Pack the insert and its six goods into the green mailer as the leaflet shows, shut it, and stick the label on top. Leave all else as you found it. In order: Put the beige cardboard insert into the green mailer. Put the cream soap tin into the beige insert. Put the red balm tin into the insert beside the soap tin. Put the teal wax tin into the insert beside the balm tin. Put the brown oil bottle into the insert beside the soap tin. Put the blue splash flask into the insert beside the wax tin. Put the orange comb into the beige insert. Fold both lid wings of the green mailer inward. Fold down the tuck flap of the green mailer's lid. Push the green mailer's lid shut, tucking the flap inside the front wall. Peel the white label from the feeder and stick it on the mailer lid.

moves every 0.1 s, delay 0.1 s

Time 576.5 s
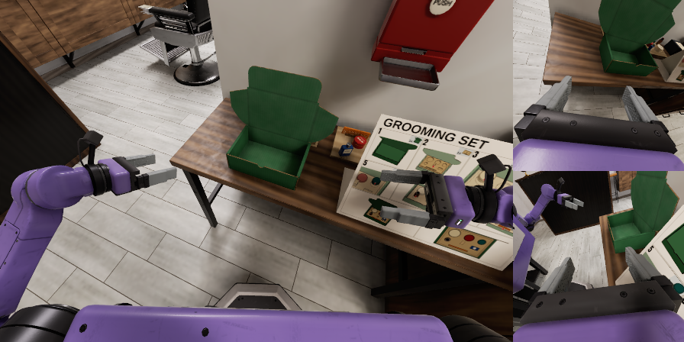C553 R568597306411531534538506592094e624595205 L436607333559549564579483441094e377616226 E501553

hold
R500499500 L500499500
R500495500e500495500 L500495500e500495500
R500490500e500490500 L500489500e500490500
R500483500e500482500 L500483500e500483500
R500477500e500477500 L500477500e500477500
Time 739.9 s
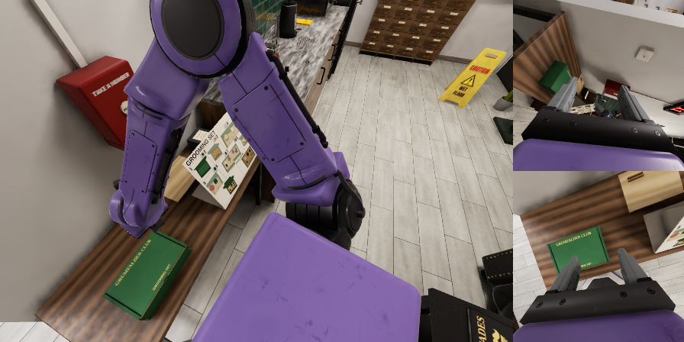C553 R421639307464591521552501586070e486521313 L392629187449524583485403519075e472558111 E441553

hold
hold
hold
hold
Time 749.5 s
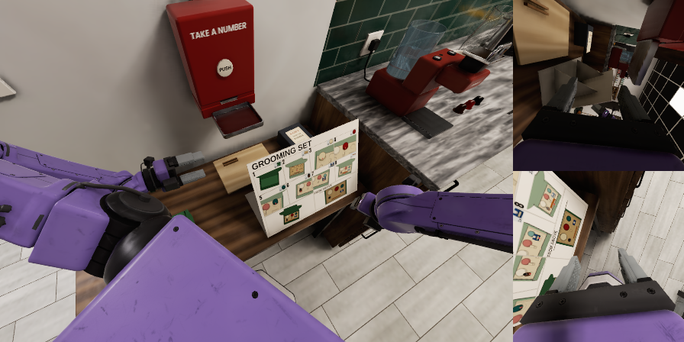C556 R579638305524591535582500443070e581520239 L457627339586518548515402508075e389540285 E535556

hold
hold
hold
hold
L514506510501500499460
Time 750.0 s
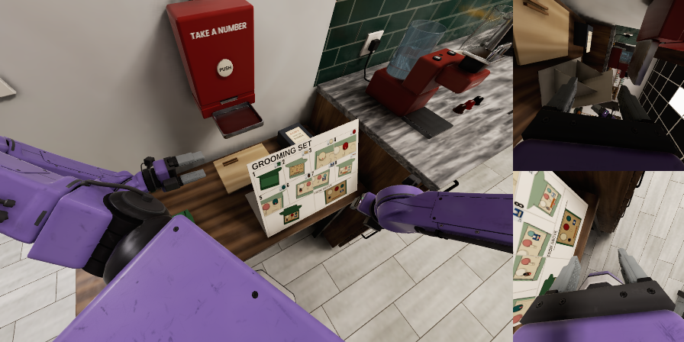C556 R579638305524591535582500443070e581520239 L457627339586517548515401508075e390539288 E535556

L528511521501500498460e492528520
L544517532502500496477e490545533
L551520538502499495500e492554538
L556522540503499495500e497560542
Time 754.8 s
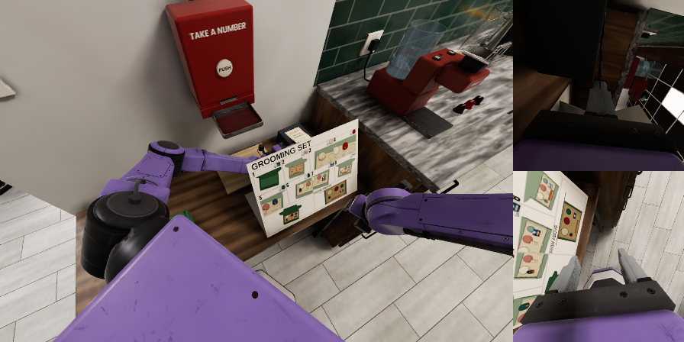C556 R572642303521592532577505436070e577521243 L545658388586500551500400500000e434611332 E535556

R438501494499520515500e485502510 L476466488
R438492498499520515500e490500505 L465466488
R440484500499520515500 L454468487
R446479502499520515500 L445475482
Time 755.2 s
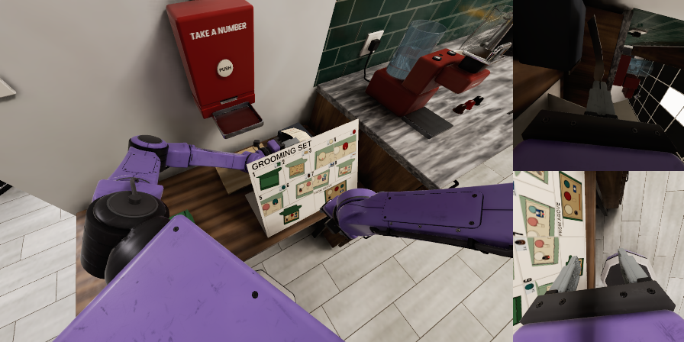C556 R553643301513595528559515421070e572522246 L538648385586500551500400500000e423605332 E535556

R453476504499520515500 L439483476
R458474505499520515500 L437491469
R461472506499520515500 L437495466
R461470508499521515500 L437498463
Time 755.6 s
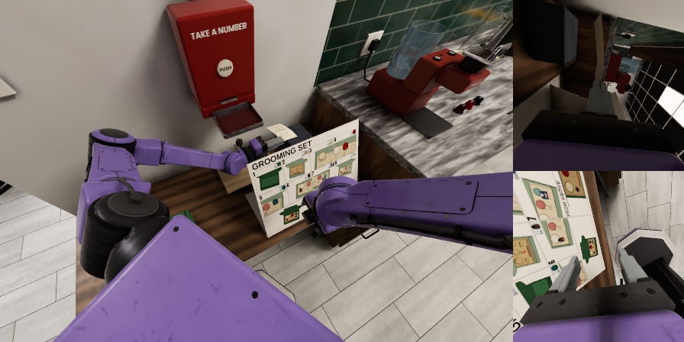C556 R537637302503597525537522410070e571520246 L521642379586501551500400500000e408594327 E535556

R461466509498521515500 L437500462
R461463510498521515500 L438501462
R461459511498521515500 L438502461
R461456512499521515500 L438502461
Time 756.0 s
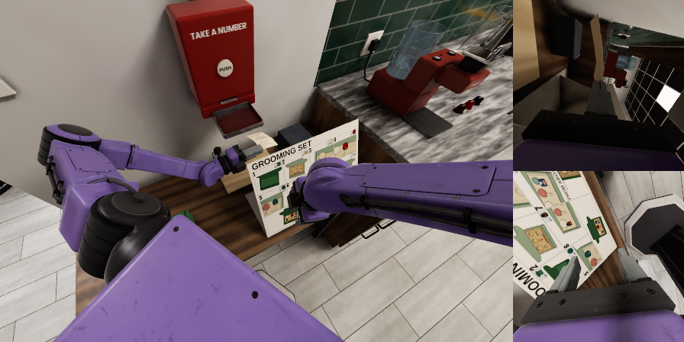C556 R525626305493597524512524404070e571519244 L501641367586501551500400500000e396583318 E535556

R460453513499521515500 L439503461
R459450514499521515500 L442503463e488467481
R460447515499520514500 L448503466e492473485
R462447516499519514500 L463502476
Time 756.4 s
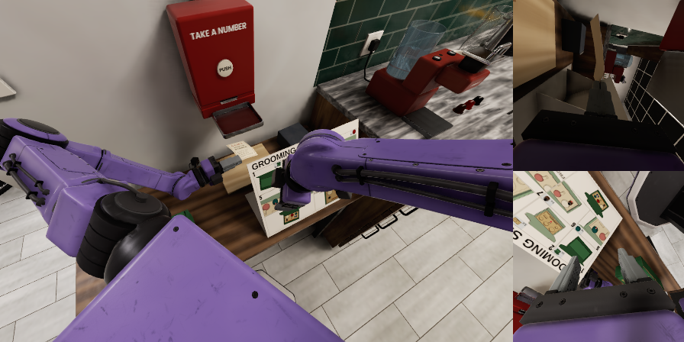C556 R513612309484595525485523404070e569516241 L482642355586500551500400500000e389573310 E535556

R466450515499518513500
R476464511
R486480506499507505500
hold
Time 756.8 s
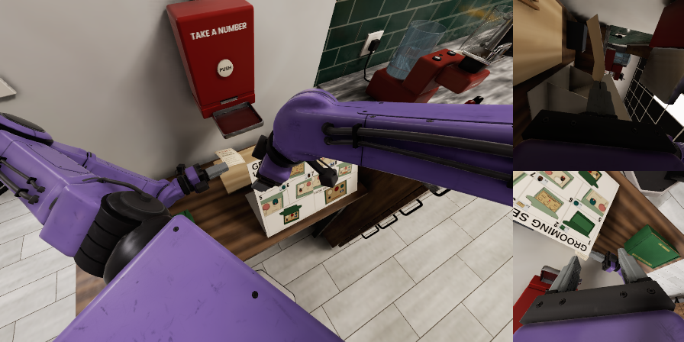C556 R502598313477593528465519408070e566514239 L473642349586500551500400500000e389568308 E535556

hold
hold
hold
B500500503
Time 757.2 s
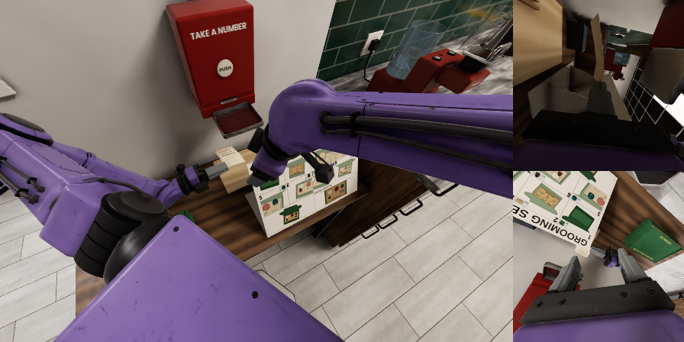C556 R500595314475593528461517409070e565514239 L472642349586500551500400500000e388568308 E535556

B499500510
B497500521
L499500499 B495500533
B494500544
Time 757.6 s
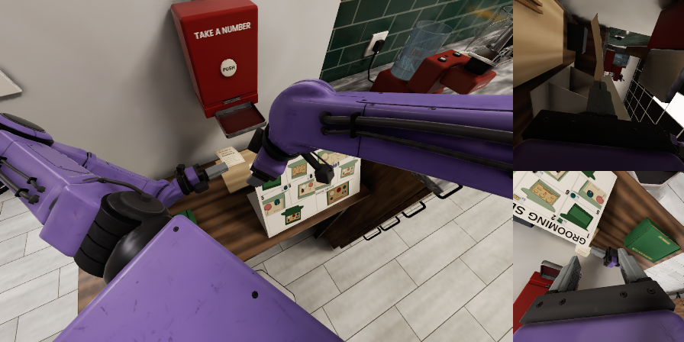C556 R500595314475593528461517409070e564514239 L472642349586500551500400500000e388568308 E535556

R498499499 B493500554
L499500499 B491500563
L499500500 B490499571
B489499577
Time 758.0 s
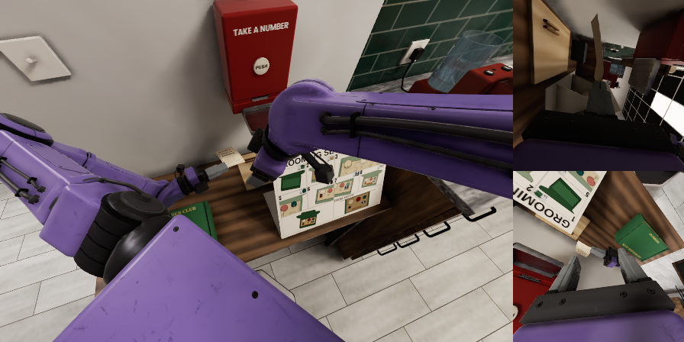C556 R500595314475593528461517409070e565514239 L472643349586500551500400500000e388568308 E535556

L498499499 B489499582
B489499584
R500500500 B489499586
B488499586
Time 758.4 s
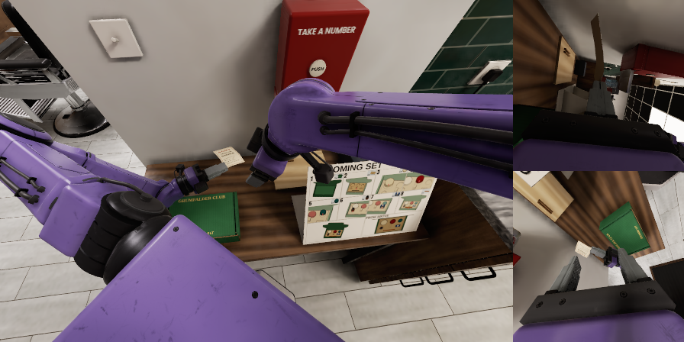C556 R500595314475593528462517409070e565514239 L472642349586500551500400500000e389568308 E535556

B488499584
B488499581
B489499576
B490499570
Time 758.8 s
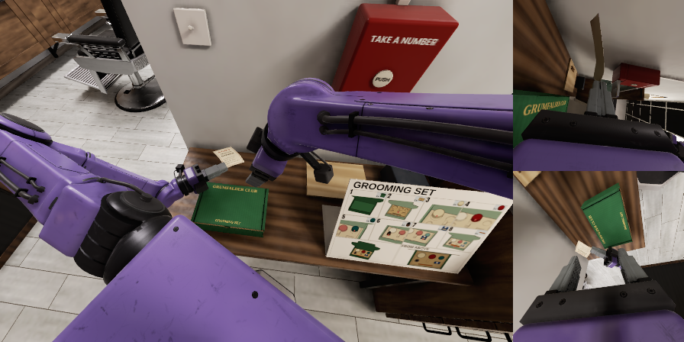C556 R500595314475593528462517409070e564514240 L472642349586500551500400500000e386568304 E535556

B492499562
B493499552
L502500501 B494500542
R502500499 B496500531
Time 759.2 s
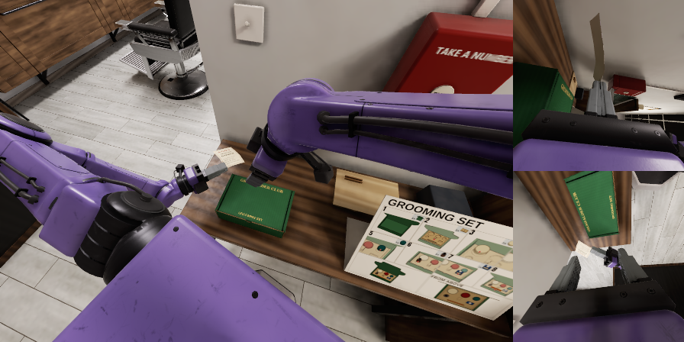C556 R500595314475593528461517409070e565514239 L472642349586500551500400500000e389568308 E535556

B498500521
hold
L502500500
hold
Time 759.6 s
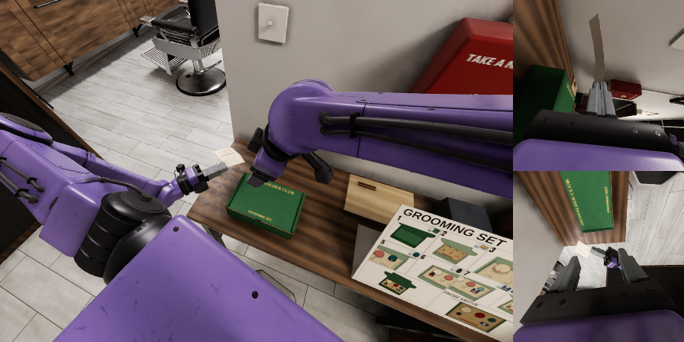C556 R500595314475593528461517409070e565514239 L472642349586500551500400500000e389568308 E535556

hold
R500500500
L500500500
hold
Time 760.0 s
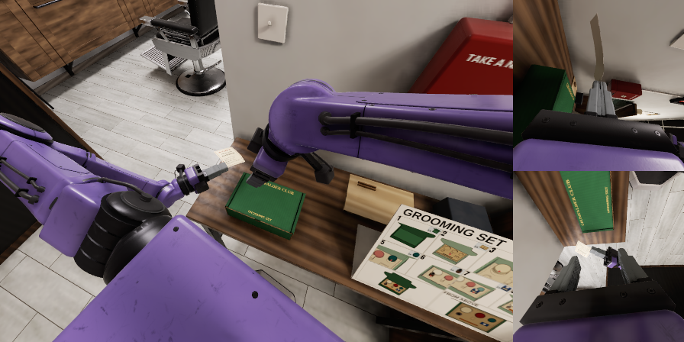C556 R500595314475593528461517409070e565514239 L472642349586500551500400500000e388568308 E535556

hold
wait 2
Re507504504
Re518512511
Re529521518
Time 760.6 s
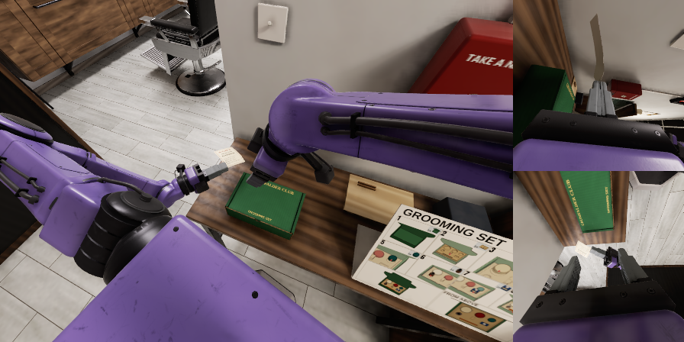C556 R500595314475593528462517409070e565514239 L472642349586500551500400500000e389568308 E535556

Re535529523
Re536535526
Re535540527
R500500500e532544528
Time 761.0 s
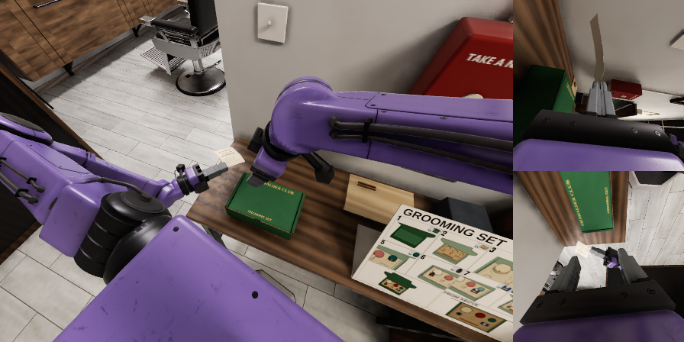C556 R500595314475593528462517409070e575522245 L472642349586500551500400500000e388568308 E535556

Re529549527
Re525553527
Re520556526
Re514551522
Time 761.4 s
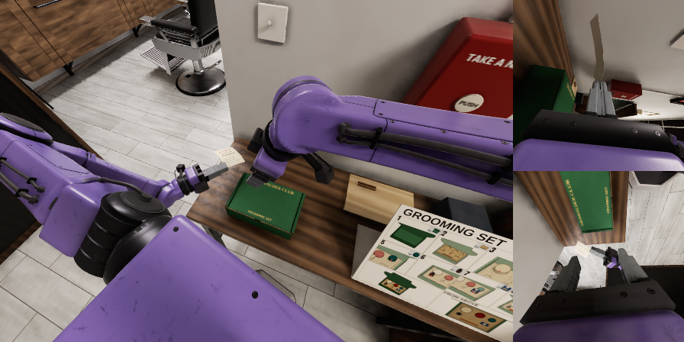C556 R500595314475593528462517409070e584536254 L472642349586500551500400500000e388568308 E535556

hold
hold
R500500500
hold
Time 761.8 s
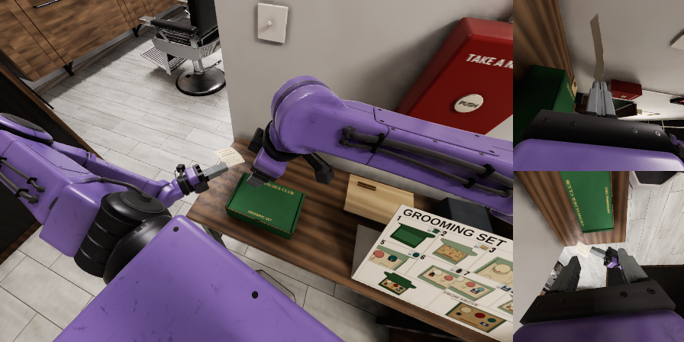C556 R500595314475593528461517409070e588549259 L472642349586500551500400500000e388568308 E535556

hold
R508513507500500500460e505512502 L507501491500507500500
R516527514500500500460e509521503 L513501483500515500500
R524542522500500500460e514532503 L518502475500521500500
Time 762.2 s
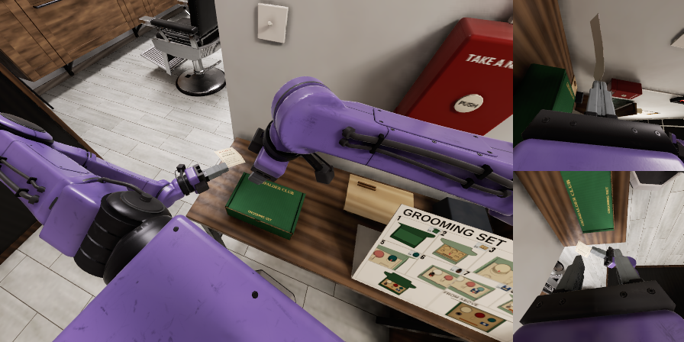C556 R501596315475593528461517409040e588549260 L473643348588500548500400500000e389568308 E535556

R529550526500500500471e514535502 L520502473500524500500
R530553528e514537501 L520503472500525500500
R531555528e513539500 L519503472500525500500
R531555528 L519503471500525500500
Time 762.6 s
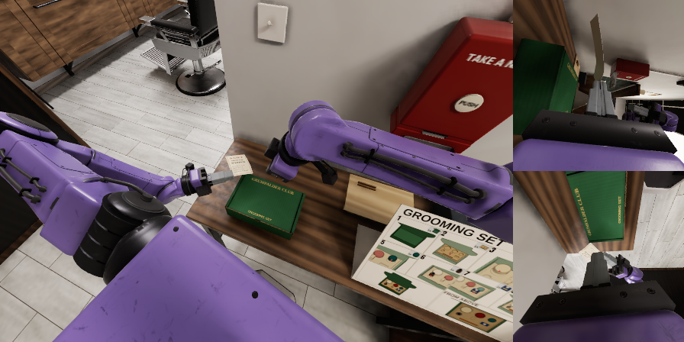C556 R509611323475593528461517409000e592560260 L479643340597500525500400500000e389569309 E535556

R531555528 L518503471500524500500
R530552527 L518503471500524501500
R527546524e504531498 L517502472500524501500
R519532516501500500500 L517503472501525500500
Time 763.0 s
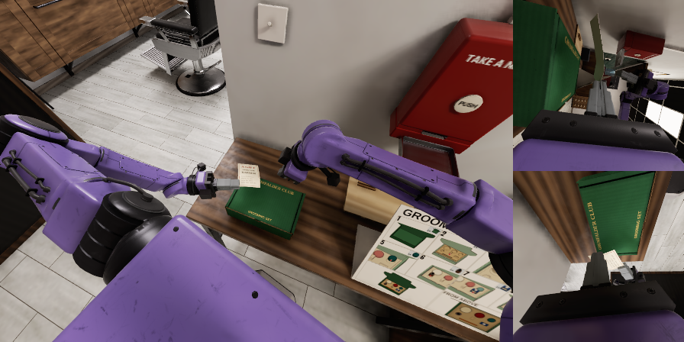C556 R519629332475593528462517409000e595571260 L485644331600500499500400500000e390573311 E535556

L517502472500525500500
L516502471500525500500
L514503473500523501500
R500500500 L510502480501517501500
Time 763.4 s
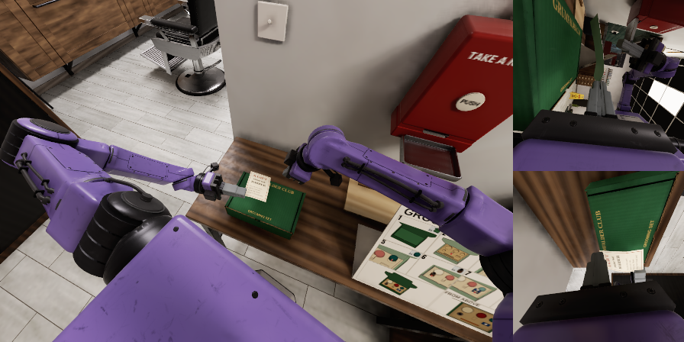C556 R522634335475593528462517409000e595576260 L490644322596500472500400500000e392577314 E535556

hold
L502501496500504500500
L501500499
hold
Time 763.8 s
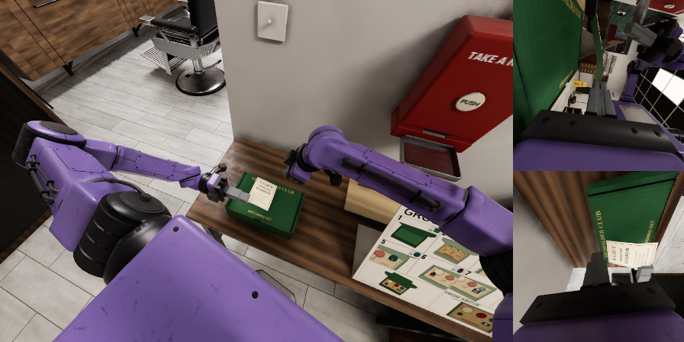C556 R522634335475593528462517409000e595576260 L492645318592500461500400500000e393580316 E535556

hold
R486510504 L498507500
R471522507 L497515500
R455534511e463518522 L496521500
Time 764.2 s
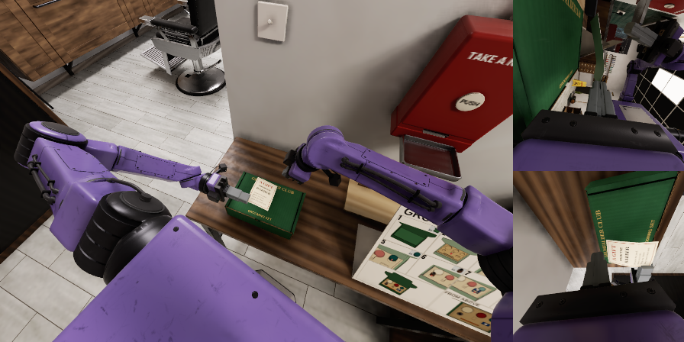C556 R521635335475593528462518409000e595576261 L492645318592500461500400500000e393580316 E535556

R450541513e457523522 L497521500
R458544510e463526516 L498520500
R471544506e471525510 L500518499
R485539503 L500513499
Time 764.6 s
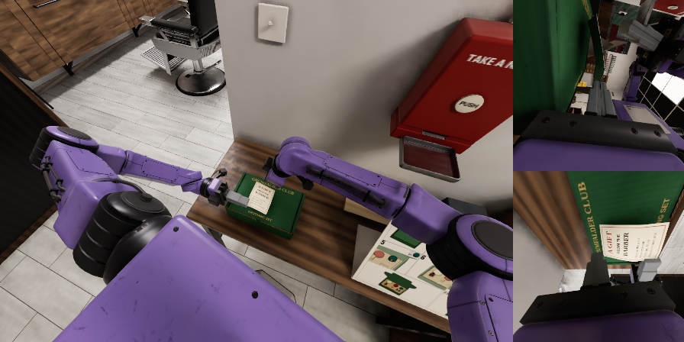C556 R507648339475593528462517409000e583583267 L492653318592500461500400500000e396585317 E535556

R494533501 L501507499
R498527501
R500522500
R500514499
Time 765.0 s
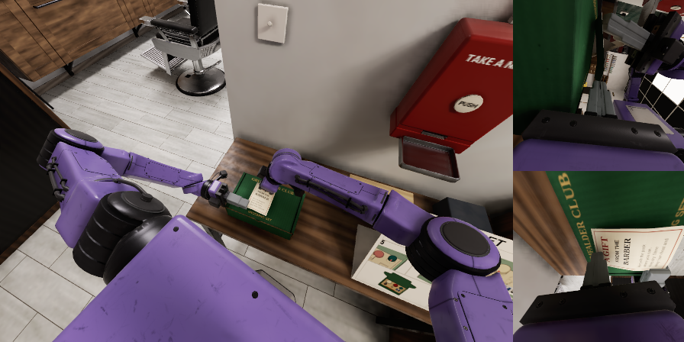C556 R504659339475593528462517409000e578589268 L491656318592500461500400500000e397587318 E535556

hold
R501504500500500500500
hold
hold
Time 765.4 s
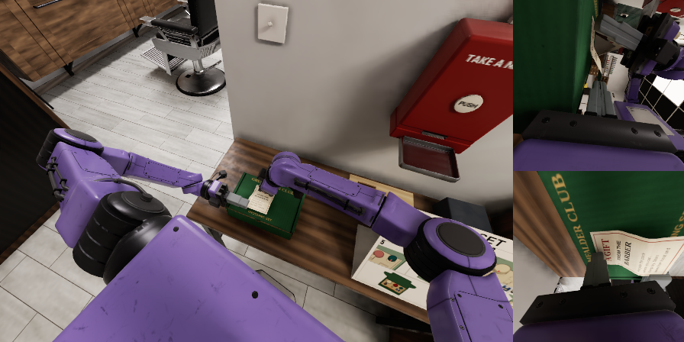C556 R504661339475593528462517409000e578590268 L491656319593500462501400500000e397587318 E535556

hold
L500499498500501499513
hold
hold
L501500500500501500500
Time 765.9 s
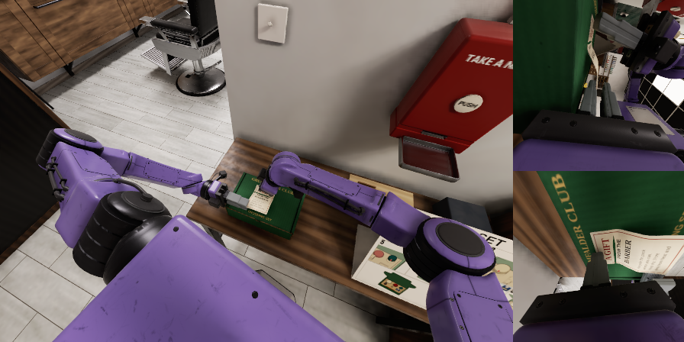C556 R504661339475593528462517409000e578590268 L491656318593500462500400500013e396587318 E535556

L498500501
L495499503
L489499505
L484499508
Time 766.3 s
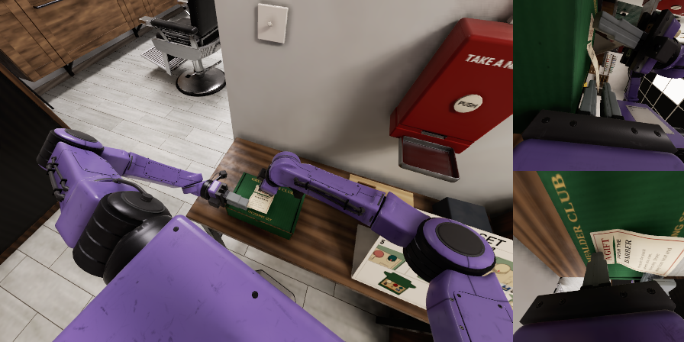C556 R504661339475593528462517409000e577590268 L491656318592500461500400500013e396587318 E535556

L478497510
L474495512
R500498499 L467489514
R499489496e505495499 L460481517
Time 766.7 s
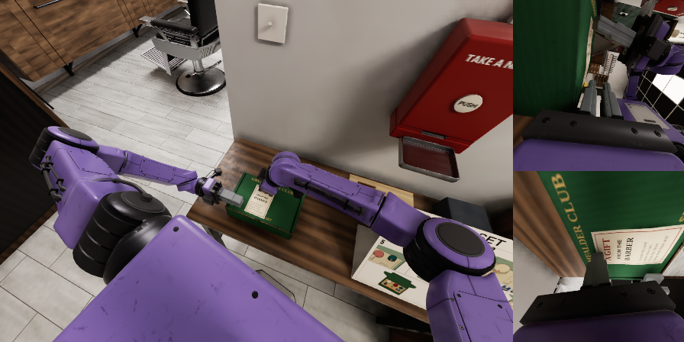C556 R504661339475593528462517409000e578590268 L485655321592500461500400500013e395585317 E535556

R496484488e507494499 L455475519500500500527
R491484478 L455471519
R489493474 L463475515
R491503477 L477484509
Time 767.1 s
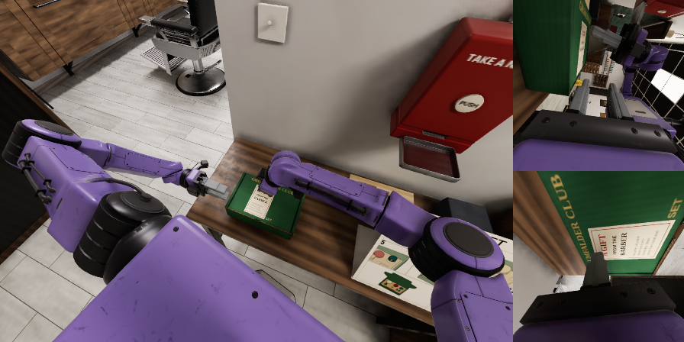C556 R503657336475593528462517409000e579589268 L472648326592501461501400500040e392577313 E535556

R494512485
R497516492
R498516496
R499510498
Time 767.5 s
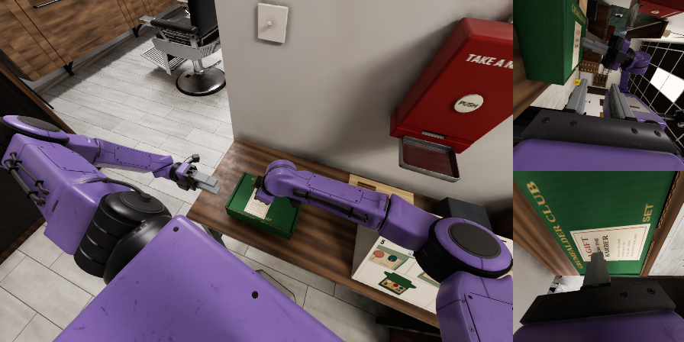C556 R501659331475593528462517409000e580588267 L466644329592500461500400500040e391573312 E535556

R499499498
R498489495e504496499 L500500500
R495484488
R491484479
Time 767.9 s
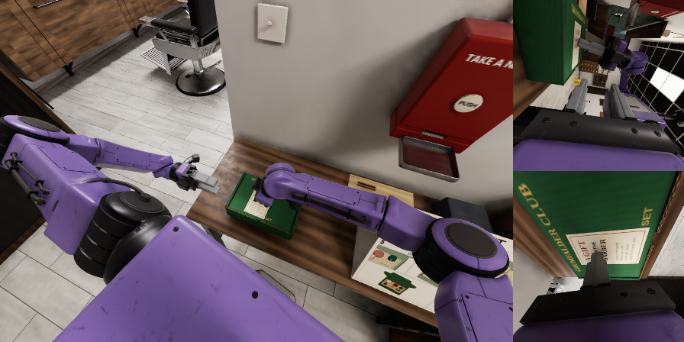C556 R500661330475593528462517409000e580588267 L466644329592500461500400500040e391573312 E535556

R490493474
R491503477
R494511484e500506499
R496517492e499512498
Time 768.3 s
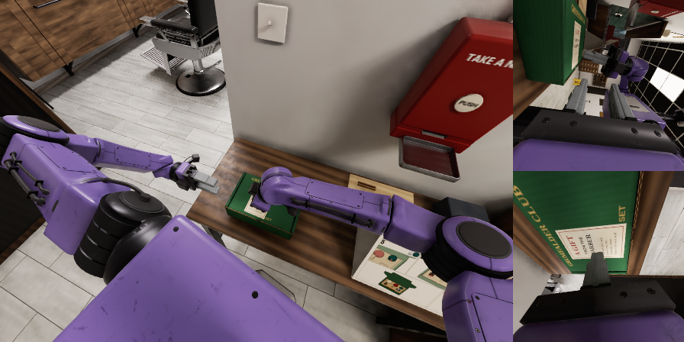C556 R497657323475593529462518409000e582586267 L466644329592500461500400500040e391573312 E535556

R498516496e499512498
R500511498e499507499
R500505499
hold
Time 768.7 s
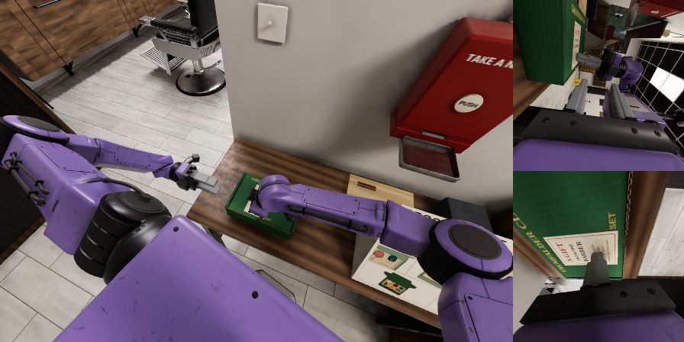C556 R496661321475593529462518409000e581589267 L466644329592500461500400500040e390573312 E535556

hold
R500491499
R500479498
R501466497e507480500
R502458493e509476499
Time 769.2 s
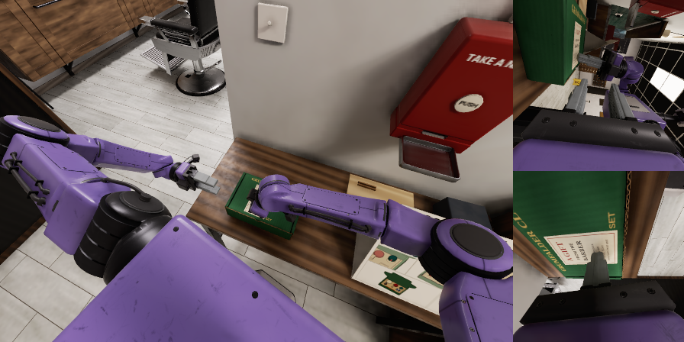C556 R496659321475593528462517409000e582587267 L466644329592500461500400500040e391573312 E535556

R505455484e515475495
R507452475500500500540e520470492
R511450466e523468488 L500500500
R512450461e523465486
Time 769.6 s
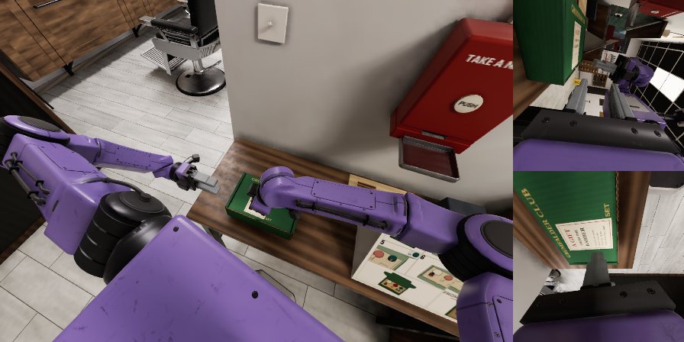C556 R498646317475593528462518409003e586580266 L466644329592500461500400500040e391574312 E535556

R512453461e523466484
R510459465e519470485
R507472476
hold
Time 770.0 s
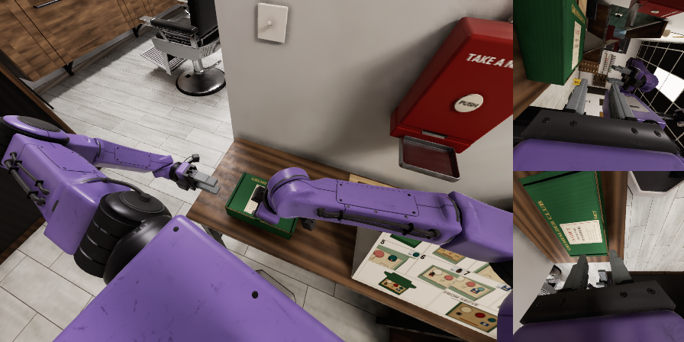C556 R501631306475592529461518409040e593569261 L466644329592500461500400500040e391573312 E535556

R502495495
hold
hold
hold
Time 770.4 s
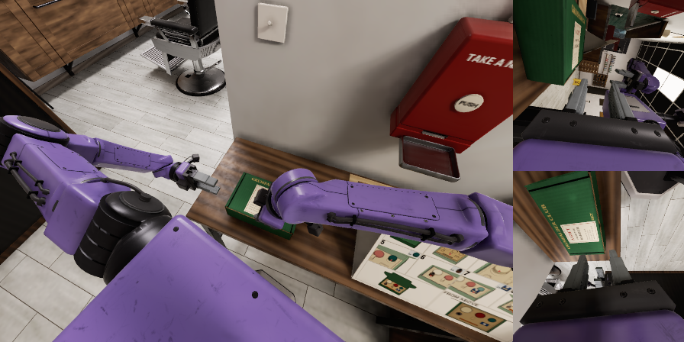C556 R502627302475593529462518409040e595566260 L466644329592500461500400500040e391573312 E535556

hold
hold
hold
hold
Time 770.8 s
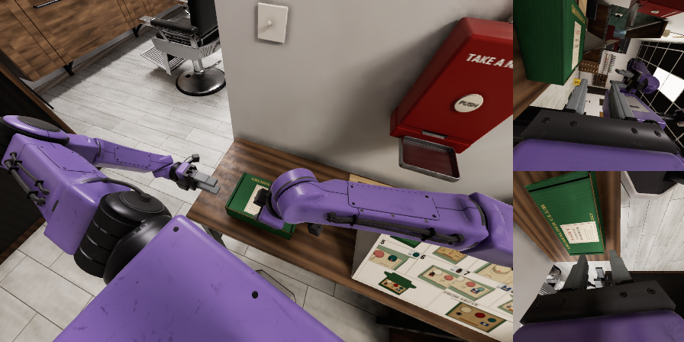C556 R502627302475593528462517409040e595566260 L466644329592500461500400500040e391573312 E535556

hold
hold
hold
hold
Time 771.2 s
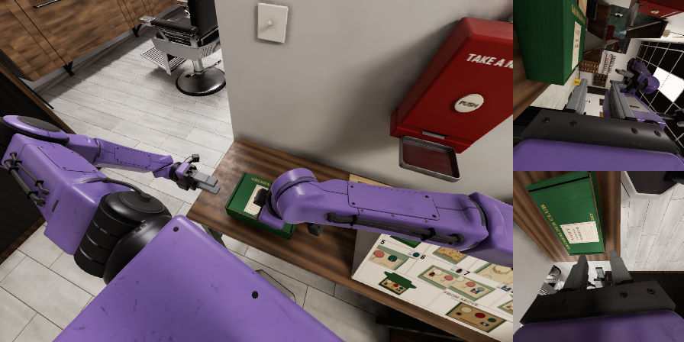C556 R502627302475593528462517409040e595566260 L466644329592500461500400500040e391573312 E535556

done
